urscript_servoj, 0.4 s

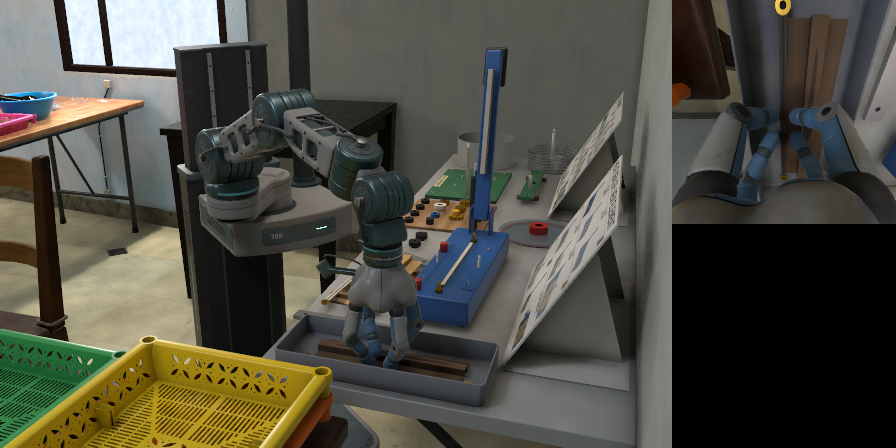R joints 42 -48 58 54 0 68 -80, 700 -58 36, 0 0 -100, 7 100 0, 28, tips 0 -22 158, 23 0 158, 0 24 158, -23 0 157. Torso joints 532. Base. Camera 1571 -578 613, -84 43 -33, 46 89 -2
servoj([0.7395, -0.8444, 1.0119, 0.9429, 0.0019, 1.1881, -1.3992])
rq_move(211)
set_thumb([0.000, -0.022, 0.158])
set_index([0.023, 0.000, 0.158])
set_middle([0.000, 0.024, 0.158])
set_ring([-0.023, 0.000, 0.157])
set_torso([0.532])
set_base([0.000, 0.000, 0.0000])

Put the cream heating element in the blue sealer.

servoj([0.8485, -1.0088, 0.8825, 1.0499, 0.0046, 1.2102, -1.2494])
rq_move(213)
set_thumb([0.000, -0.023, 0.157])
set_index([0.022, 0.000, 0.158])
set_middle([0.000, 0.023, 0.158])
set_torso([0.533])
set_base([0.000, 0.000, 0.0003])
